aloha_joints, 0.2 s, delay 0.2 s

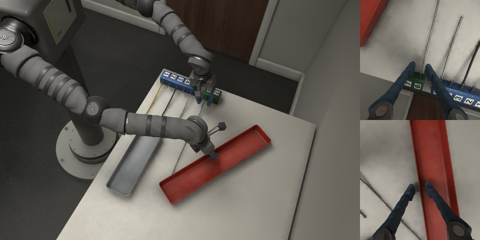R joints 71 19 -62 34 -132 80 -63, 787 -241 853, 30 21 -93, 76 -65 10, 30. L joints 81 -6 -85 36 -133 94 -82, 705 -27 890, 16 -1 -99, -98 10 -16, 28. Camera 782 -810 1998, -12 51 -85, 96 27 3
[1.419, -0.102, -1.490, 0.622, -2.328, 1.648, -1.429, 0.23, 1.244, 0.330, -1.077, 0.601, -2.296, 1.390, -1.107, 0.24]

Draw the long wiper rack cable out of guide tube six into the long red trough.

[1.418, -0.102, -1.490, 0.622, -2.328, 1.648, -1.429, 0.23, 1.243, 0.322, -1.077, 0.587, -2.294, 1.381, -1.111, 0.00]
